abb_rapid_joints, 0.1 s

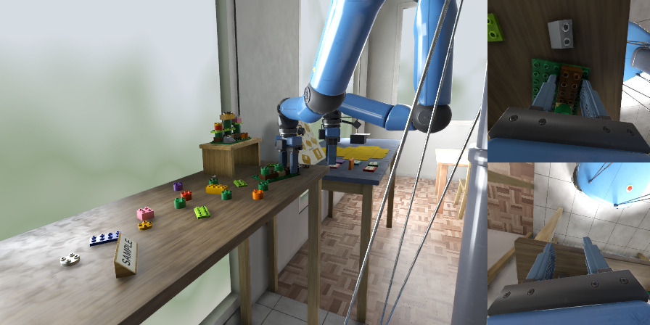R joints 7 -11 118 0 -107 -38, 362 -250 962, 1 0 -100, -51 86 0, 50. L joints -42 31 58 0 -89 118, 480 -145 935, 0 0 -100, -97 24 0, 43. Torso joints 828. Base. Camera -88 787 1198, 63 -75 -21, -77 -64 -4
T_ROB_R: MoveAbsJ [6.9,-11.0,118.0,0.0,-106.6,-37.8], vmax, fine, tool0;
T_ROB_R: g_MoveTo 49.9;
T_ROB_L: MoveAbsJ [-42.1,31.3,57.8,-0.1,-88.9,118.0], vmax, fine, tool0;
T_ROB_L: g_MoveTo 43.4;
Set_torso [827.8];
Set_base [0.0,0.0,0.0];

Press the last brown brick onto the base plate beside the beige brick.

T_ROB_R: MoveAbsJ [7.0,-11.0,117.8,0.0,-106.5,-37.8], vmax, fine, tool0;
T_ROB_L: MoveAbsJ [-42.1,31.6,57.3,-0.2,-88.8,118.0], vmax, fine, tool0;
T_ROB_L: g_MoveTo 45.8;
Set_base [0.0,0.2,0.0];
